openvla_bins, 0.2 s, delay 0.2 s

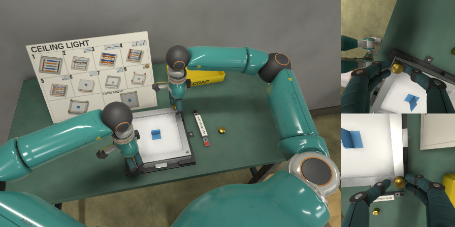R 21 -28 841, 0 58 81, -18 -80 57, 31, tips 0 -25 146, 12 23 146, -12 24 147. L -127 145 713, -1 58 81, -54 -69 49, 31, tips 0 24 146, 12 -23 146, -12 -23 147. Base. Camera 738, 1 -59 -81

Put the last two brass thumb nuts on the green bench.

127 128 128 127 179 197 63 128 128 128 128 128 128 128 128 128 128 128 128 129 178 197 62 128 128 128 128 128 128 128 128 128 128 128 128
